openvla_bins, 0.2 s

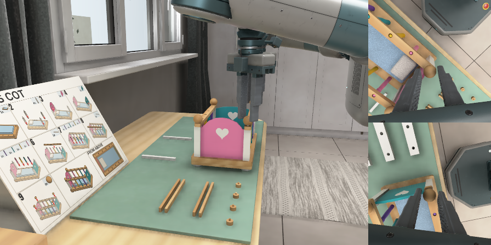R 242 -78 1166, 0 97 25, 81 14 -57, 33. L 174 -19 912, 1 97 25, 59 20 -78, 33. Base. Camera 374, 0 -97 -24

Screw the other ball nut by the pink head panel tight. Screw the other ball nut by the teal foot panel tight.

128 128 128 128 43 106 66 129 128 128 127 43 106 66 128 128 128
